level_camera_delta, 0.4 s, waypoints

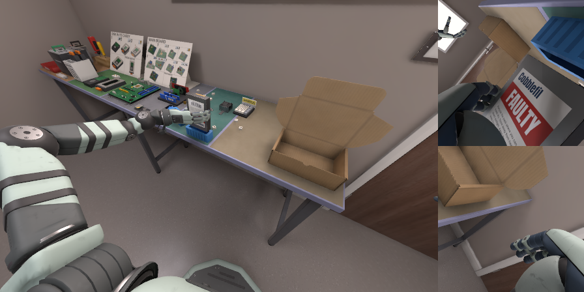R 496 321 101, 0 100 0, 28 0 96, 81, tips 13 -10 103, 18 89 104, 3 90 105, -11 90 102. L -89 332 532, 54 6 84, -84 -1 54, 81, tips 14 10 102, 19 -99 97, 5 -98 101, -10 -98 98. Base. Head 16 45. Camera 1262, 0 71 70, 100 0 0

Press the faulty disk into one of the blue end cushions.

R500500500500500500500 L497503502501499501500t494452497i499524506m500521503r500513504
